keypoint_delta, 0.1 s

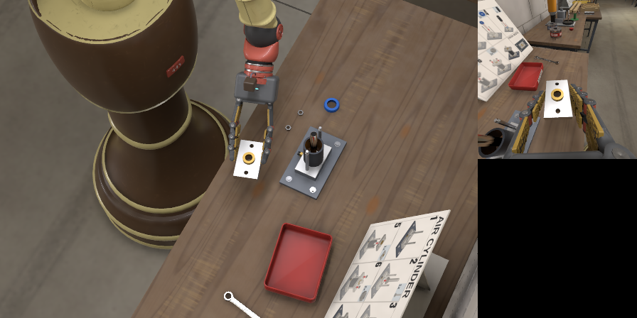R -101 1617 790, -15 61 -78, -98 0 20, 55. Camera 1767, -7 90 43, 100 8 0

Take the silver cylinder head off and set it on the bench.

R479559496497499503515499495
